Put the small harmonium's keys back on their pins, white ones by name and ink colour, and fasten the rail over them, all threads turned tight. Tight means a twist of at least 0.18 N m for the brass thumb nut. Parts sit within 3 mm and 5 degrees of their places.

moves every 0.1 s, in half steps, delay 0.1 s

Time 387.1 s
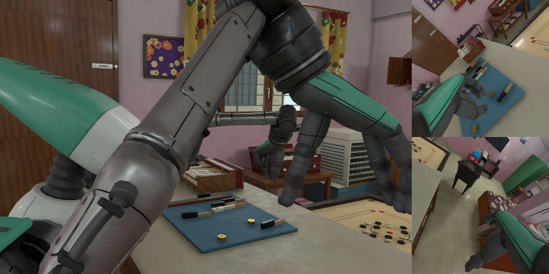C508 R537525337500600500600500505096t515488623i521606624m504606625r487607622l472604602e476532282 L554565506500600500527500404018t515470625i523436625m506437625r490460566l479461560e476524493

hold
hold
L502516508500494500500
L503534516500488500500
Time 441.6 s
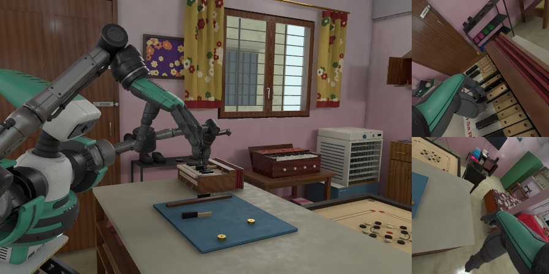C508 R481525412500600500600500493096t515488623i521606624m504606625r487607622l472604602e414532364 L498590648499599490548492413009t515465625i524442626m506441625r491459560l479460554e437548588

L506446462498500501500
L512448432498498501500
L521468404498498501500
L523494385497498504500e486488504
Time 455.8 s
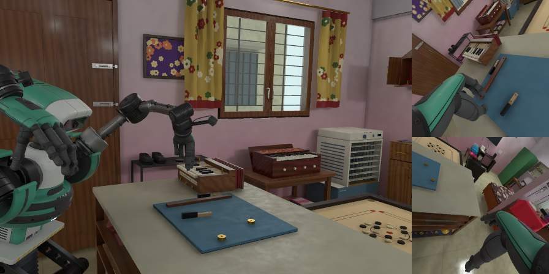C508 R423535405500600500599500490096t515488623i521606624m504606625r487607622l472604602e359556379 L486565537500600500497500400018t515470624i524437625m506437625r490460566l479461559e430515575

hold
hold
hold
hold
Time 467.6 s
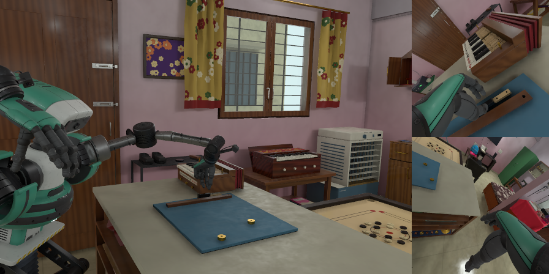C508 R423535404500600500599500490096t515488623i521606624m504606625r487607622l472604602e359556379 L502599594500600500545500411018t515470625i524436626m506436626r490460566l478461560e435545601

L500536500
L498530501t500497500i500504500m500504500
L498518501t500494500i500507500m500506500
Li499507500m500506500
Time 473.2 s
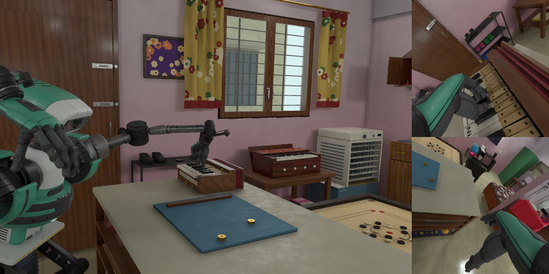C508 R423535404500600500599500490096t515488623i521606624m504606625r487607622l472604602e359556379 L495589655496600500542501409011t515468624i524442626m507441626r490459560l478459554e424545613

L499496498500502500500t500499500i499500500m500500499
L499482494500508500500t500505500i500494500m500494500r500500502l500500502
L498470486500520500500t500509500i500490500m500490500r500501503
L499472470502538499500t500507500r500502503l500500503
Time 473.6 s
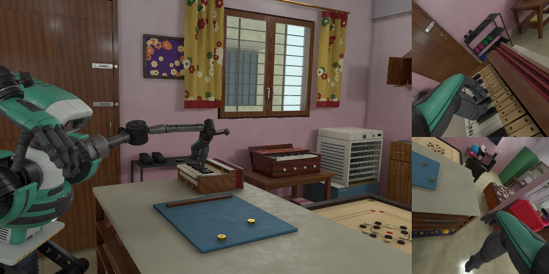C508 R423535404500600500599500490096t515488623i521606624m504606625r487607622l472604602e359556379 L496586653496600500536501407022t515472624i524435626m507435626r490460561l478459555e422543615

L498482454502556499500r500501503
L499490441502572499500l500500502
L498494435502582499500
L498500430502584499500r500499502l501501502
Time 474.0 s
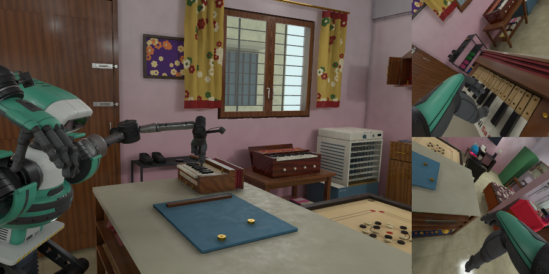C508 R423535404500600500599500490096t515488623i521606624m504606625r487607622l472604602e359556379 L495584642497600503487503401030t515476624i524430626m507430626r490461564l478460558e409546625

L498504430500584500500
L500506429500584500500
L498508430499586498500
L499510432499586498500
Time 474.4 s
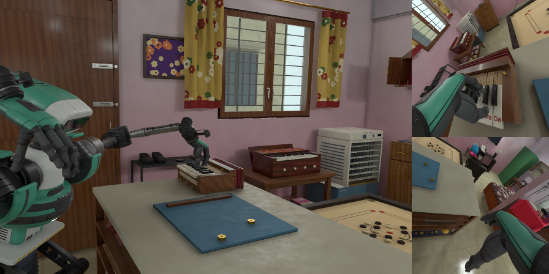C508 R423535404500600500599500490096t515488623i521606624m504606625r487607622l472604602e359556379 L495584629500600505438504422031t515476624i524430626m507430626r490460566l479460559e400552630

L499514432499586498500
L499516432499584498500
L499518432497584499500
L501520431497586499500
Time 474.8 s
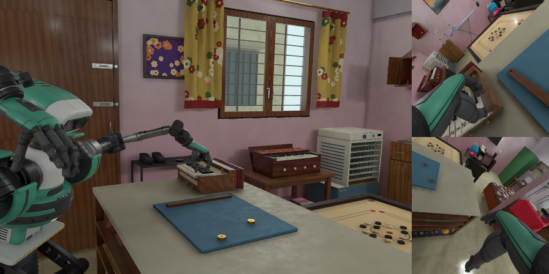C508 R423535404500600500599500490096t515488623i521606624m504606625r487607622l472604602e359556379 L495587614504600504404505472031t515476624i524430626m507430626r490460566l479460559e392559633

L501522431497586499500
L501526431497586499500
L501528431497586499500
L502530433497584499500
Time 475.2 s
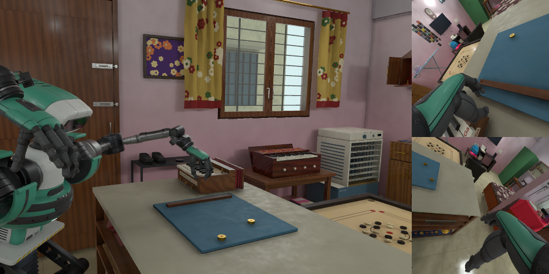C508 R423535404500600500599500490096t515488623i521606624m504606625r487607622l472604602e359556379 L495592599506600500406505534031t515476624i524430626m507430626r490460566l479460559e391560633

L501532436496582502500
L501534440496572502500e549474486
L502532448496562502500e548474484
L502522462497546499500e540482486
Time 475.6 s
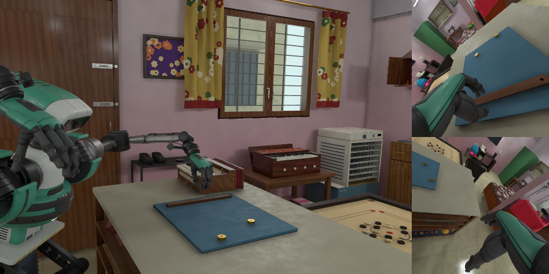C508 R423535404500600500599500490096t515488623i521606624m504606625r487607622l472604602e359556379 L495598586504600495438506578031t515476624i524430626m507430626r490460566l479460559e399557631

L500518476498530501500e528492489
L501508488500516500500e515496495
Le506498499
hold
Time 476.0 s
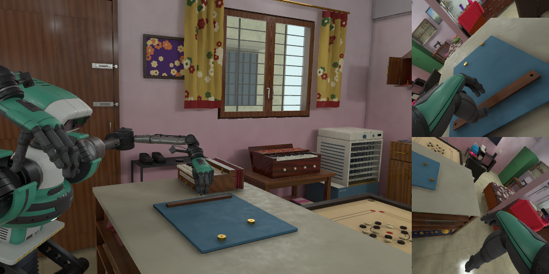C508 R423535404500600500599500490096t515488623i521606624m504606625r487607622l472604602e358555379 L495601582503600494455507589031t515476624i524430626m507430626r490460566l479460559e405554628

hold
hold
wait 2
L498516501
L496530502
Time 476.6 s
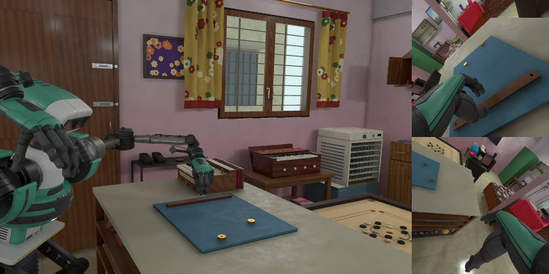C508 R423535404500600500599500490096t515488623i521606624m504606625r487607622l472604602e359556379 L495601582503600494454507589031t515476624i524430626m507430626r490460566l479460559e405554628

L496536502
L498532501t500497500i499505500m499504500
L500518500t500495500i499507500m499506500
L499506498t500495500i500507500m500506500
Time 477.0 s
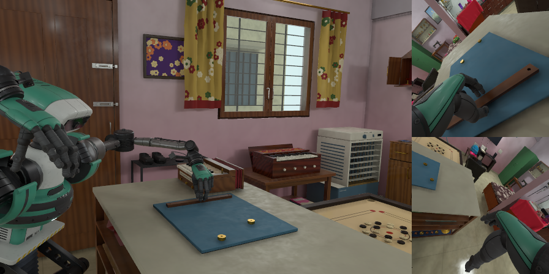C508 R423535404500600500599500490096t515488623i521606624m504606625r487607622l472604602e359556379 L495609582503600494454507589027t515474624i524433626m506432626r490460566l479460559e405556628

Lt500495500i500501500m500506500
Lt500500499m500503500
Lt500495499i499505499m500502499
Lt501490497i499508498m500504497r500500497l500500498
Lt501487497i499508498m500505497
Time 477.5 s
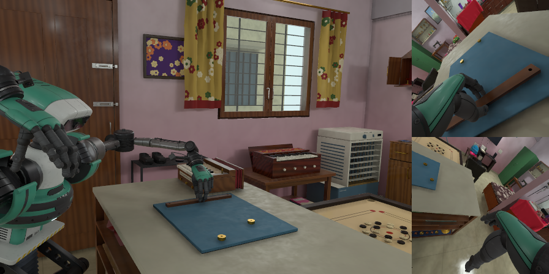C508 R423535404500600500599500490096t515488623i521606624m504606625r487607622l472604602e359556379 L495609582503600494454507589021t515473624i523436626m506436626r490460566l479460559e405556628

L500496500r500500497l501500497
L501480502500498500500r500500497
L500458504r500500497l501500498
L500432509500494500500r500500497l500500498
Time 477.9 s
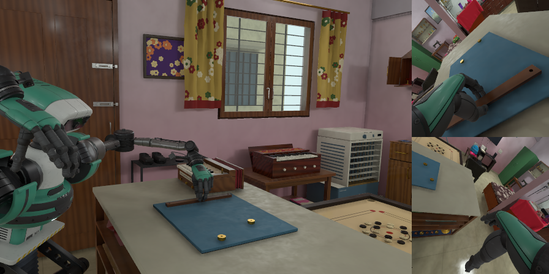C508 R423535404500600500599500490096t515488623i521606624m504606625r487607622l472604602e359556379 L495606582503600494454507588019t515472624i523437626m506437625r490460562l479460556e405555628

L500414520500488500500e489484501
L503406545500474500500r500499497l500500498e478488506
L505410573500458500500e471496509
L508432598502444499500l500499498e464510513
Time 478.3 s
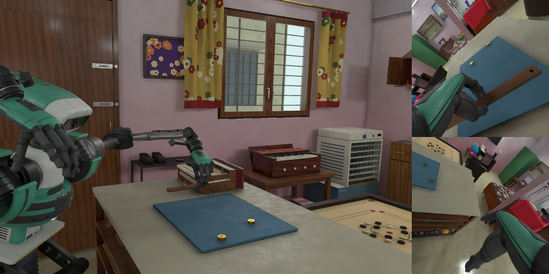C508 R423535404500600500599500490096t515488623i521606624m504606625r487607622l472604602e358556379 L496589589504600495442507581019t515472624i523437626m507437625r491460558l479460554e401553630

L511452612501436497500r499499498l500499498e464514513
L511476621502430499500
L511488623502428499500
L512498625502426499500t502488497r500498499l500499499
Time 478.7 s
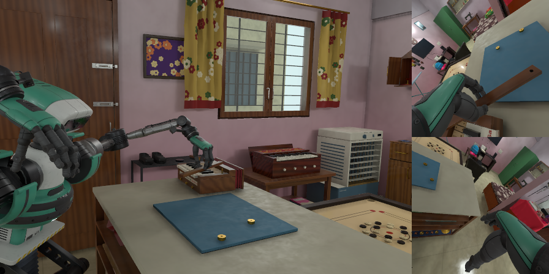C508 R423535404500600500599500490096t515488623i521606624m504606625r487607622l472604602e359556379 L498580609507600497415507552019t515472624i523437626m507437625r490459556l479459552e395556632

L512502625504426498500
L513506622504428500500
L513504618504430500500
L512500605503440501500
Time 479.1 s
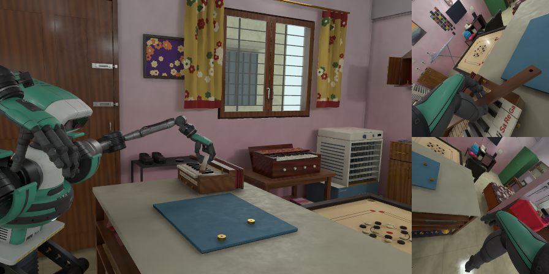C508 R423535404500600500599500490096t515488623i521606624m504606625r487607622l472604602e359556379 L500580636507600502400507501019t515472624i523437626m507437625r490457556l478458551e393558633

L510494586503450501500
L507492563504462500500
L506494541504474500500
L503496521
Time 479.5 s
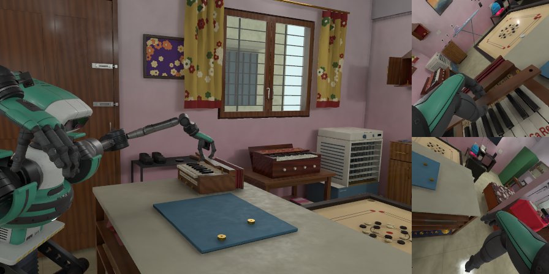C508 R423535404500600500599500490096t515488623i521606624m504606625r487607622l472604602e359556379 L502579656505600506408507463019t515472624i523437626m507437625r490457556l478458551e397555631

L503498505502496499500
hold
hold
hold
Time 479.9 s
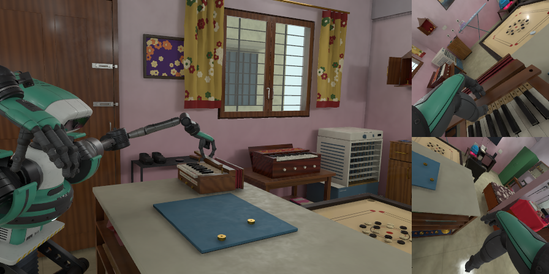C508 R423535404500600500599500490096t515488623i521606624m504606625r487607622l472604602e359556379 L503579657505600507409507459019t515472624i523437626m507437625r490457556l478458551e397555631

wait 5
L499500498
hold
hold
L500498500
hold
L506500504499500503500
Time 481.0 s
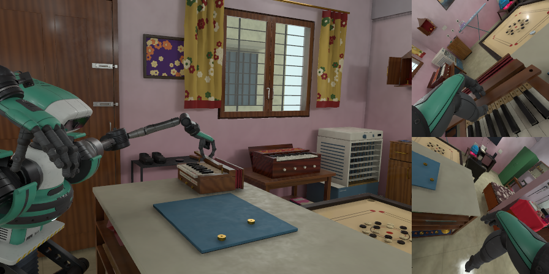C508 R423535404500600500599500490096t515488623i521606624m504606625r487607622l472604602e359556379 L503579657505600507409507459019t515472624i523437626m507437625r490457556l478458551e397555631

L514504507497500504500
L517506508495500504500
L514506507497498504500m499504499
L506506504
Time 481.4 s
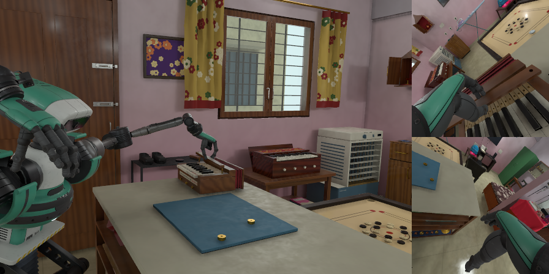C508 R423535404500600500599500490096t515488623i521606624m504606625r487607622l472604602e359556379 L505581658502600505409504459019t515472624i523437626m506437625r490457556l478458551e402552629

L501506502
L500504500
L500504500
L500504500
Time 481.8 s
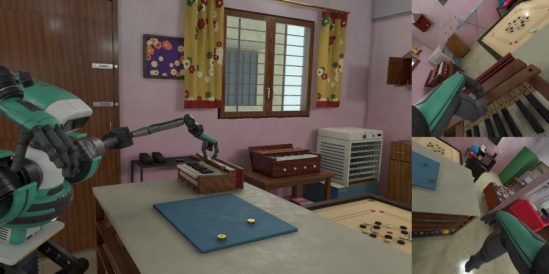C508 R423535404500600500599500490096t515488623i521606624m504606625r487607622l472604602e359556379 L506582658502600505409504459019t515472624i523437626m506437625r490457556l478458551e402553629

L500504500
hold
L500502500
L500504500
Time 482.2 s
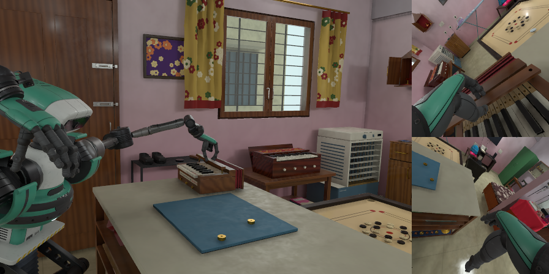C508 R423535404500600500599500490096t515488623i521606624m504606625r487607622l472604602e359556379 L506583658502600505409504459019t515472624i523437626m506437625r490457556l478458551e402553629

L500504500
L499504498
L497504499
L498504501
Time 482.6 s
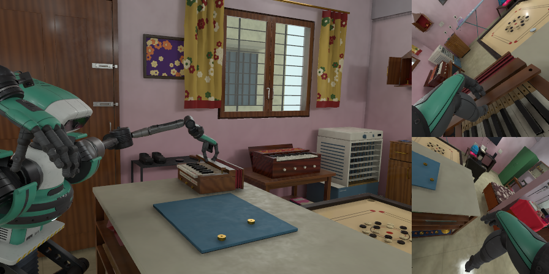C508 R423535404500600500599500490096t515488623i521606624m504606625r487607622l472604602e359556379 L506584658502600505409504459019t515472624i523437626m506437625r490457556l478458551e402553629

L500502500
hold
hold
L500500500
hold
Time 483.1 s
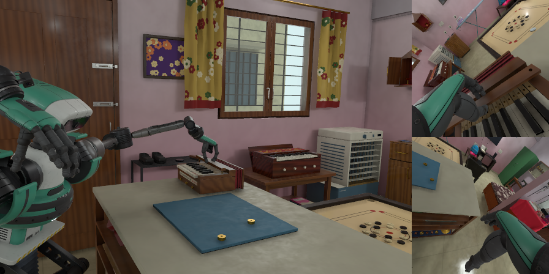C508 R423535404500600500599500490096t515488623i521606624m504606625r487607622l472604602e359556379 L506585658502600505409504459019t515472624i523437626m506437625r490457556l478458551e402553629

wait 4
L500500500503502501500
hold
L500502500499500498500
hold
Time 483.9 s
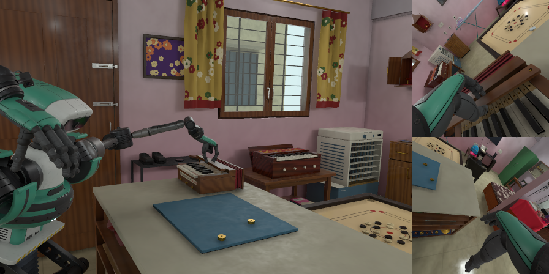C508 R423535404500600500599500490096t515488623i521606624m504606625r487607622l472604602e359556379 L506585659502600506409504459019t515472624i523437626m506437625r490457556l478458551e402554629

L499502503497500499500
hold
L501500502497502499500
L500500500497500499500
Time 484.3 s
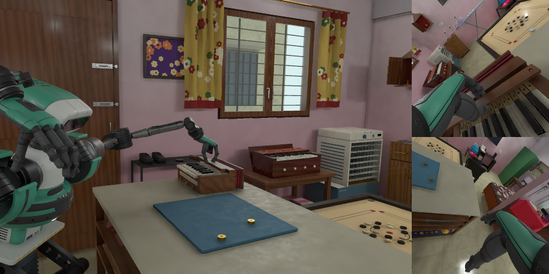C508 R423535404500600500599500490096t515488623i521606624m504606625r487607622l472604602e359556379 L506585659502600504409504459019t515472624i523437626m506437625r490457556l478458551e402554629

L496502500497498499500
L496502500t500488497m500503499
L498502501497500499500
hold
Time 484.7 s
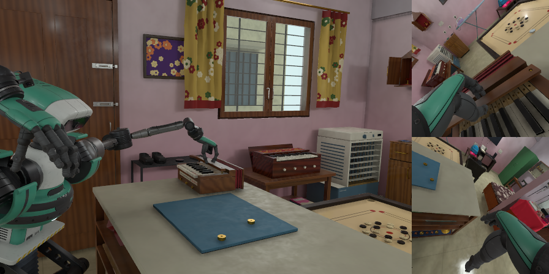C508 R423535404500600500599500490096t515488623i521606624m504606625r487607622l472604602e359556379 L506586659503600502409504459019t514471624i523437626m506436626r490457556l478458551e401554630

L500500500
hold
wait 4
L500502500501500497500
L499504498502500495500
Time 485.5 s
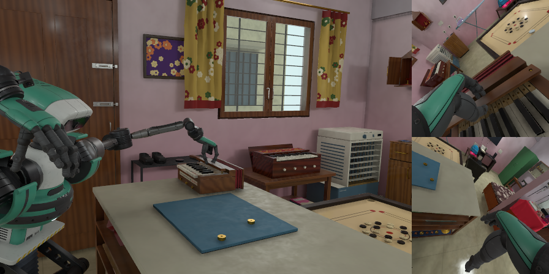C508 R423535404500600500599500490096t515488623i521606624m504606625r487607622l472604602e359556379 L506586659503600502409504459019t514471624i523437626m506436626r490457556l478458551e401554630

L497508499502500495500
L498508501502500495500
L498510501502500495500
L497508499
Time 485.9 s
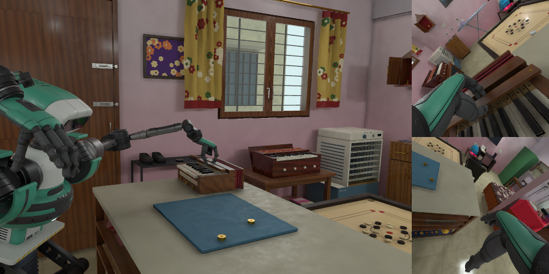C508 R423535404500600500599500490096t515488623i521606624m504606625r487607622l472604602e359556379 L506588659507600503409507459019t514471624i523437626m506436626r490457556l478458551e399556631

L497506499501500497500
L500504500
L500504500
L500502500t501491498i500506498
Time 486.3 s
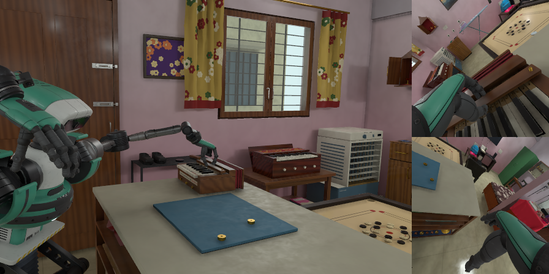C508 R423535404500600500599500490096t515488623i521606624m504606625r487607622l472604602e359556379 L506589659509600504409510459019t514471624i523437626m506436626r490457556l478458551e397557631

Lt500497500i500502500m500501500
Lt500501500i500499500m500499500
Lt500501500i499499500m500498500
L499494498t500499500i500501500m500501500
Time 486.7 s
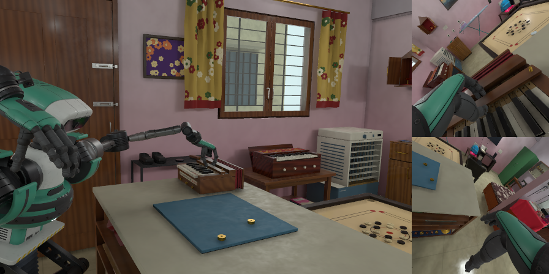C508 R423535404500600500599500490096t515488623i521606624m504606625r487607622l472604602e359556379 L506590659509600504409510459021t514473625i524436626m506436626r490457556l478458551e397557631

L501478493t500499500i500500499m500499500
L504462480t500503500i500497500m500496500
L513460448499500503500t500505500i500492500m500493500r500502504l500501503
L522466415e519478489
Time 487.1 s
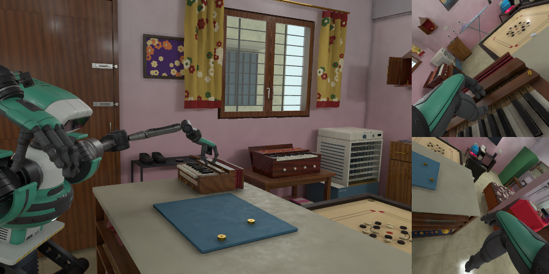C508 R423535404500600500599500490096t515488623i521606624m504606625r487607622l472604602e359556379 L506586657509600504410510459023t514473625i524436626m506434626r490457556l478458551e398556631

L530480391r500502507l501502506e523476487
L532490376499498503500t501500500i500499500e530474484
L533502372r500500504l500500503e537476480
L534506371499500503500r500500502l500500502e544472475
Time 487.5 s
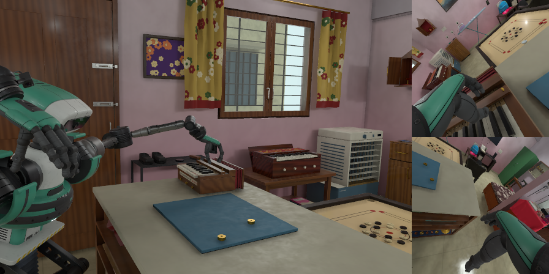C508 R423536404500600500599500490096t515488623i521606624m504606625r487607622l472604602e359556379 L512581636507600504410508458033t514477625i524429626m506429626r490460563l479461557e403552629

L533512369r500500502e550474470
L533514369496500502500r500500502e555474463
L534516371496500502500l501500501e559476457
L534518371499500503500e560476450
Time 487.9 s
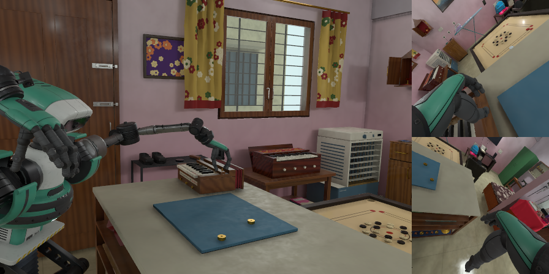C508 R423535404500600500599500490096t515488623i521606624m504606625r487607622l472604602e359556379 L519583608506600503410506458033t515477625i524429626m506429626r490460565l478461559e413546622

L533520372499500503500e561478442
L533522372e565478432
L533524374499500503500
L533522372496500502500
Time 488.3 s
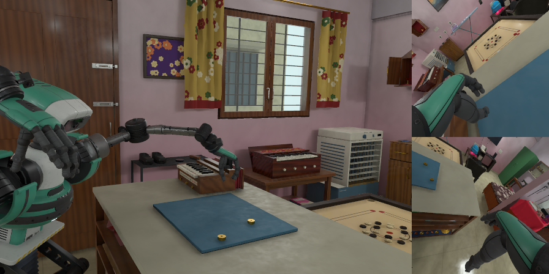C508 R423536404500600500599500490096t515488623i521606624m504606625r487607622l472604602e359556379 L526588581503600502410504457033t515477625i524429626m506429626r490459566l479461559e426541610

L533526372
L533526374498500501500e555504406
L532528375499500503500e550504395
L531528377
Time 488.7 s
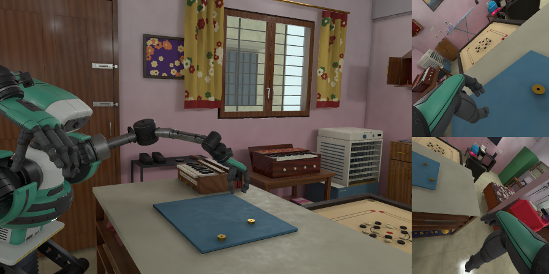C508 R423535404500600500599500490096t515488623i521606624m504606625r487607622l472604602e359556379 L533593554502600501410502457033t515477625i524429626m506429626r490459566l479461559e439541592

L528526390498500501500
L523522407
L516518435
L511514457500500500500
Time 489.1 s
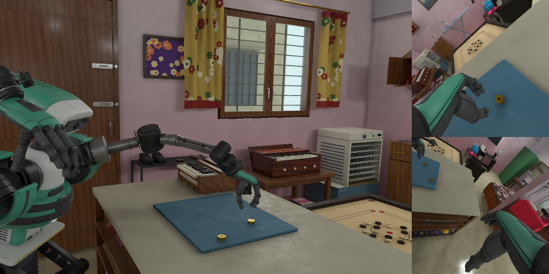C508 R423535404500600500599500490096t515488623i521606624m504606625r487607622l472604602e359556379 L539600529500600500410500457033t515477625i524429626m506429626r490459566l479461559e447547567

L506506480
hold
hold
hold
